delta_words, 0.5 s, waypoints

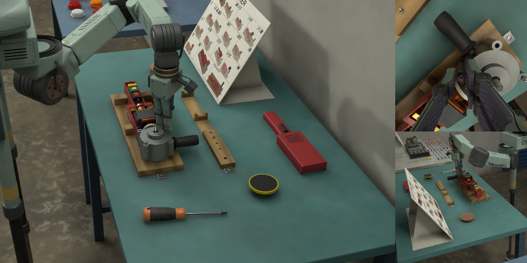R -58 871 1367, 0 100 0, -45 0 -89, 15. Base. Camera 974, 2 55 83, 100 -3 0

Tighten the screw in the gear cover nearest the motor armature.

R away 5 ccw 59 B500500500
